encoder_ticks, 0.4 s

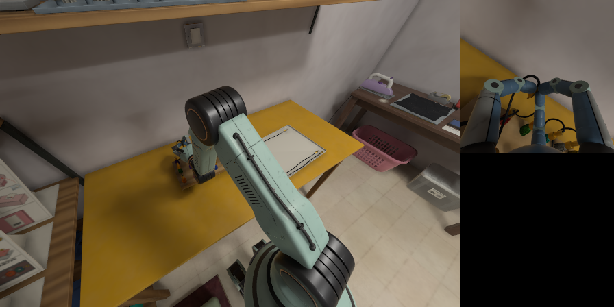R joints -8 42 117 8 -72 80, 640 57 161, 99 0 -11, 1 -99 13, 4, tips 0 -11 132, 7 6 132, -5 8 132. Torso joints 266. Base. Head -34 49. Camera 38 166 713, 55 -37 -75, -56 -83 0
1961,2529,3383,2141,1232,2954,4,0,-11,132,7,6,132,-5,8,132,266,0,0,2048,1660,2603

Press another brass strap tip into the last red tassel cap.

1961,2587,3366,2141,1178,2980,0,0,0,125,-3,-2,123,5,-3,121,266,0,0,2048,1661,2603
